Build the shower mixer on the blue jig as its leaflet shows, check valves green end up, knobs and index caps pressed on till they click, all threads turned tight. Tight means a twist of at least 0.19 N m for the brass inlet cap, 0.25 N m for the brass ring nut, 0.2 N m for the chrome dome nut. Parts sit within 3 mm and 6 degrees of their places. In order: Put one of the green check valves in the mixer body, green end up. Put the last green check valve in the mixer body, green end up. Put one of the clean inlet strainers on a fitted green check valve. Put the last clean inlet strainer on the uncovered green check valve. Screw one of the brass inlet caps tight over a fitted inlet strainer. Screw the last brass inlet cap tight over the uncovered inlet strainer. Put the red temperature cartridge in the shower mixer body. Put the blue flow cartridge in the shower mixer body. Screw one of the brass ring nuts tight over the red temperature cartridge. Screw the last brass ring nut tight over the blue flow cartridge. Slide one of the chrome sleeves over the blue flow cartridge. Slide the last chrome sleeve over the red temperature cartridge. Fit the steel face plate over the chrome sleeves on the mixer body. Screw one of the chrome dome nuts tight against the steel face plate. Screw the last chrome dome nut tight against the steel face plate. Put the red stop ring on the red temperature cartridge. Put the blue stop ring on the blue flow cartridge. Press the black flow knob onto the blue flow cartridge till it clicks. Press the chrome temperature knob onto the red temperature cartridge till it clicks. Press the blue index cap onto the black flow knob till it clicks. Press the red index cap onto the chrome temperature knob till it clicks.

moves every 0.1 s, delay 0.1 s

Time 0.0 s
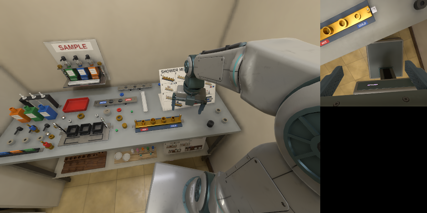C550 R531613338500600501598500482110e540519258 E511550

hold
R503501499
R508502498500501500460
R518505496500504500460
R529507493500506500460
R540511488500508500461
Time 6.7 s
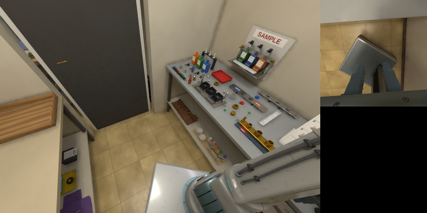C550 R631650261500600500545500411031e574524266 E511550

B503500502
B511500506
B522500513
B532501520
B541501526
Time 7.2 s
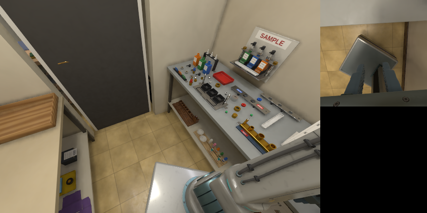C550 R631650261500600500545500411031e574524264 E511550

B550502530
B557502532
R500500502 B563502536
B567502536
B570503539
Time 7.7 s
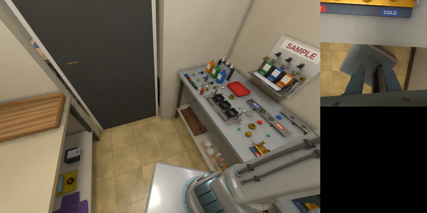C550 R631650261500600500545500411031e574524262 E511550

B571503541
B571503540
B569503537
B566502535
B561502532
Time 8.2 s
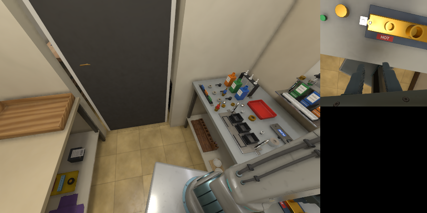C550 R631650261500600500545500411031e574524262 E511550

B554502529
B546502527
B537501520
B528501514
R500500498 B518500508
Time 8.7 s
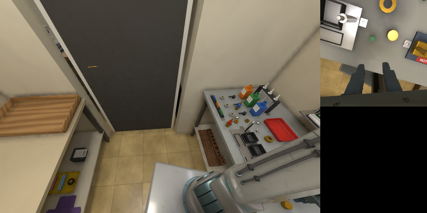C550 R631650261500600500545500411031e574524264 E511550

hold
hold
hold
hold
hold
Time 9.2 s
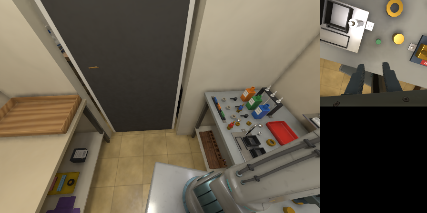C550 R631650261500600500545500411031e575524266 E511550

hold
hold
E494500
E476500
E447499
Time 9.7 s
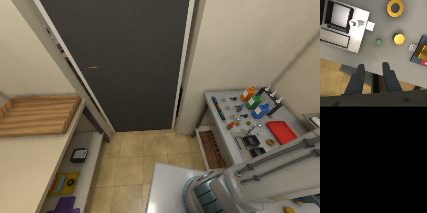C550 R631650262500600500546500411031e574524267 E510550

E415499
E385498
E360498
E343497
E335497
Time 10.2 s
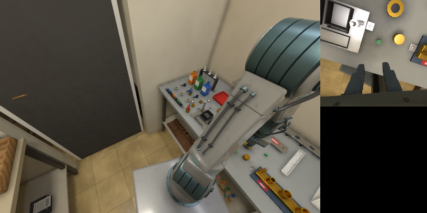C550 R598650322500600500584500446031e546524298 E480550

E337498
E347498
E366498
E393498
E425499
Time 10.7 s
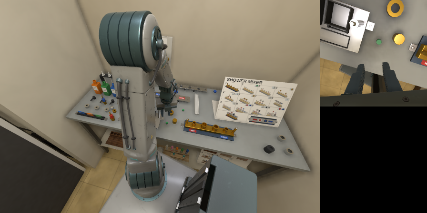C549 R501650363500600500597500523031e483525310 E434549

hold
hold
hold
hold
hold
hold
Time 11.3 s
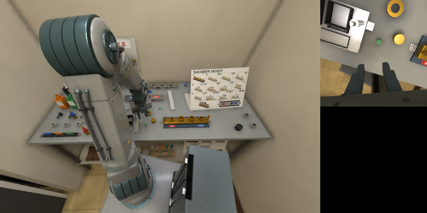C549 R474650361500600500591500542031e467525305 E423549

hold
R501506502
R501515504500500500507
R502529507500501500500
R503540510
R503545512
R503544512
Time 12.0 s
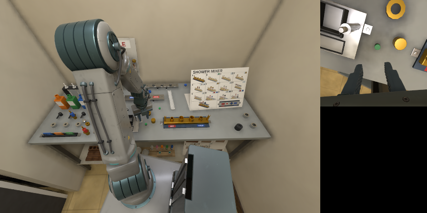C549 R475661364500600500591500542038e465530316 E423549

R502534509501501500500
R501521505
R501509502
hold
hold
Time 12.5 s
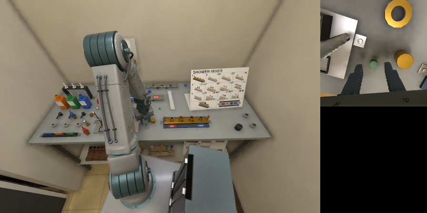C549 R476676368500600500591500541038e466539331 E423549

hold
R499506500
R499512501
R499513501
R500509500
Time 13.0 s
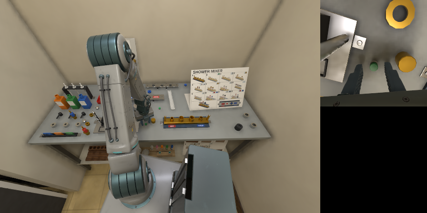C549 R476680368500600500591500541038e466540333 E423549

hold
hold
hold
R500500500500500500462
hold
hold
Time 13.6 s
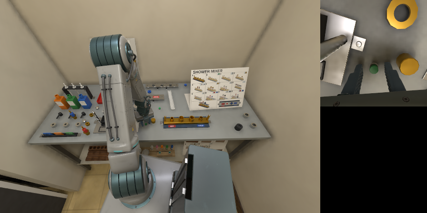C549 R476681368500600500591500541027e467542335 E423549

hold
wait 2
R500494500
R501486500
R507475500500502500500
R515466501500504500500
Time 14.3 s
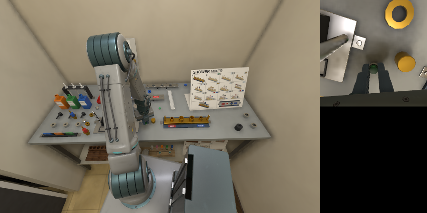C549 R476677368500600500591500540014e467540332 E423549

R527459503500507500500
R539458505500509500500
R548463506499512500500
R553469506499513500500
R554479506500513500500
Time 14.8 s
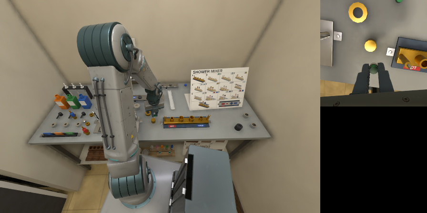C549 R495657370499600500597500525014e471531320 E423549

R552489506500513500500
R545501505500511499500
R536511504500509499500
R525521502500507500500
R517526502500504500500
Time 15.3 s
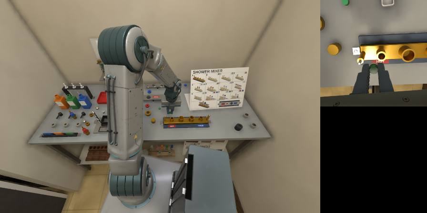C549 R518656372500600500600500506014e480533323 E423549

R508524501500502500500
R503517500
R500509500
R500503500
R500500500
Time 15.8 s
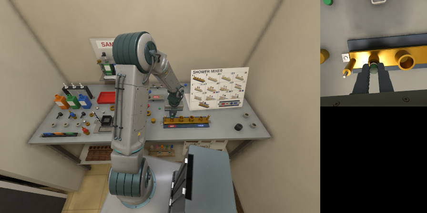C549 R521665373499600500600501503014e484539331 E423549

hold
hold
R500502499
R500504498
R500506499
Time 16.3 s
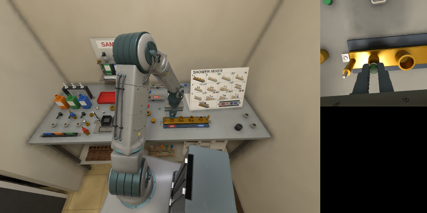C549 R521666372499600500600501503014e485539331 E423549

R500507500
R500507500
R500506500
hold
R500501500
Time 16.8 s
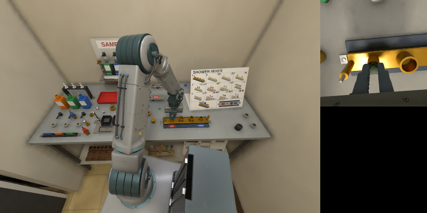C549 R521669372499600500600501503014e486540333 E423549

hold
hold
R499500500500500500513
hold
hold
hold
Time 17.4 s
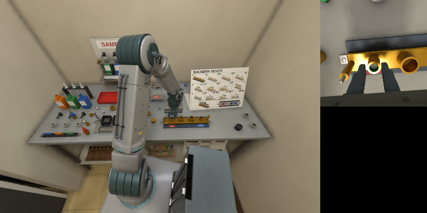C549 R521669372499600500600501503027e486541333 E423549

hold
hold
R500494500
R500487501
R498480504
R494476508500500500511
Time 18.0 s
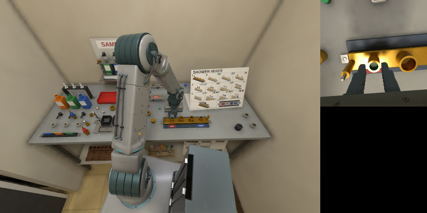C549 R521667372499600500600501503027e485539332 E423549

R489479515
R485487522
R479499532
R474509540
R470520544
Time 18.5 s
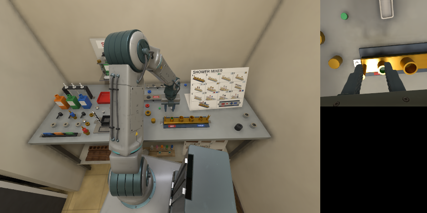C549 R515659382499600500600501503038e479538331 E423549

R471527543
R475531536
R481529528501500499500
R489523517
R494515509501500500500
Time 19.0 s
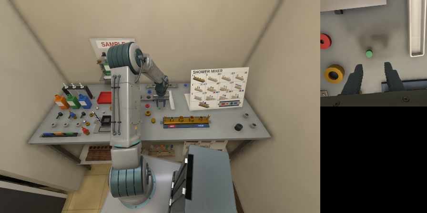C549 R501672402500600500600500503038e473552346 E423549

R498507503
hold
hold
R501507500
R501514500
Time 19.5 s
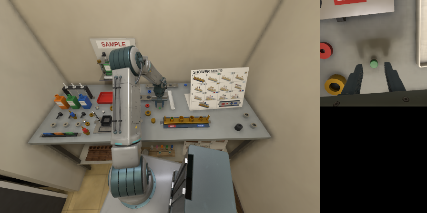C549 R500676404500600501600500503038e472555348 E423549

R500515500
R500509499
R500504499
hold
hold
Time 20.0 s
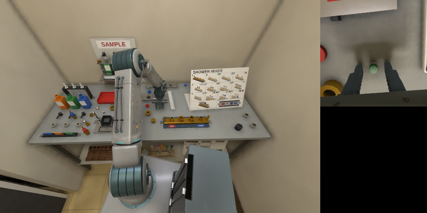C549 R500681404500600501600500503038e473558351 E423549

R500500500500500500462
hold
hold
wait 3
R500494500
R501486500
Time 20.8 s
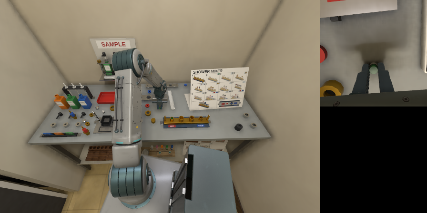C549 R500681404500600501600500503015e473558351 E423549

R503475498
R506466496
R514460494
R523459490
R534463486
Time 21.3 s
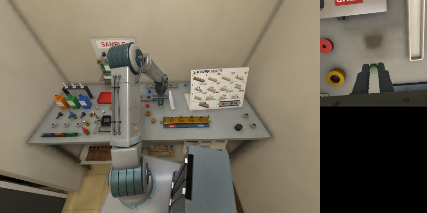C549 R503667403500600501600500503015e473550344 E423549

R543468482
R550477478
R554484476
R557491475
R558496476
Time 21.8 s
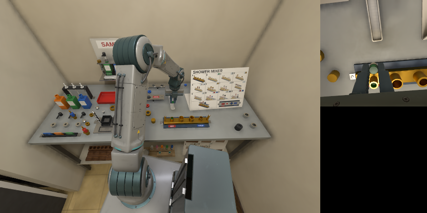C549 R525653393500600501600500503015e484542335 E423549

R558503475
R557508475
R556513476
R553517477
R545521481
